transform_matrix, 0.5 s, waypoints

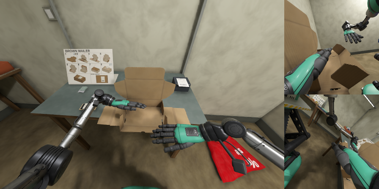R 311 -125 859, 2 22 -98, 9 97 22, 30, tips 56 104 74, 27 144 97, 4 153 102, -18 145 97, -40 123 85. L 473 88 832, -42 -47 -77, -25 88 -40, 30, tips 55 -104 75, 26 -144 97, 4 -153 101, -18 -145 97, -39 -120 88. Base. Camera 143 3 1299, 75 4 -66, 4 -100 -1
right matrix: -0.995 0.092 0.023 0.311 0.095 0.971 0.220 -0.125 -0.002 0.222 -0.975 0.859; gripper: 0.030; thumb: 0.056 0.104 0.074; index: 0.027 0.144 0.097; middle: 0.004 0.153 0.102; ring: -0.018 0.145 0.097; little: -0.040 0.123 0.085
left matrix: -0.872 -0.252 -0.419 0.473 -0.026 0.880 -0.474 0.088 0.489 -0.402 -0.775 0.832; gripper: 0.030; thumb: 0.055 -0.104 0.075; index: 0.026 -0.144 0.097; middle: 0.004 -0.153 0.101; ring: -0.018 -0.145 0.097; little: -0.039 -0.120 0.088
base: 0.000 0.000 0.000

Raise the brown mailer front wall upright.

right matrix: -0.991 0.132 0.033 0.278 0.136 0.949 0.284 -0.033 0.006 0.286 -0.958 0.799; index: 0.027 0.143 0.096; ring: -0.018 0.145 0.098; little: -0.041 0.123 0.085
left matrix: -0.844 -0.272 -0.463 0.473 -0.019 0.877 -0.481 0.089 0.536 -0.397 -0.745 0.824; ring: -0.018 -0.144 0.098; little: -0.040 -0.123 0.085
